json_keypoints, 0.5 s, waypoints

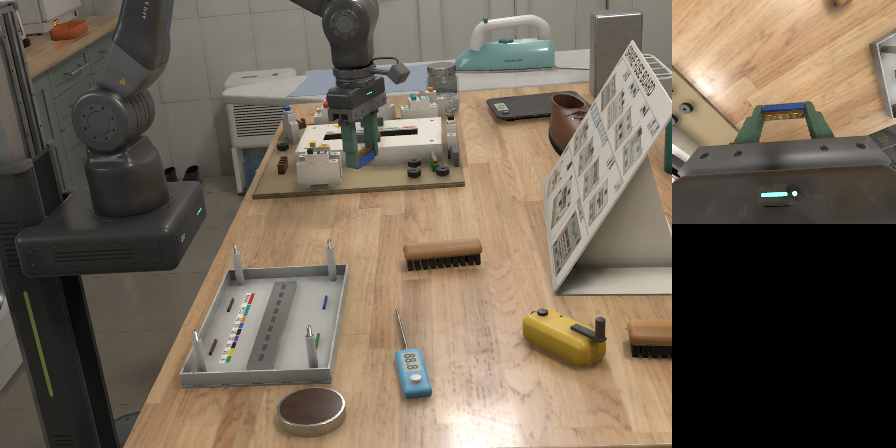R 524 -137 996, 0 1 -100, -45 -89 -1, 53. Base. Camera 652 -1546 1460, -12 92 -38, 99 9 -10
{"arm": {"points": [523.8, -137.6, 1116.4, 540.6, -104.3, 996.6, 507.5, -169.6, 996.2]}, "base": [0.0, 0.0, 0.000]}

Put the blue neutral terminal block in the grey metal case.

{"arm": {"points": [490.3, -336.0, 1110.6, 494.4, -304.3, 990.7, 486.1, -367.0, 990.5]}, "base": [-0.1, -0.2, 0.000]}
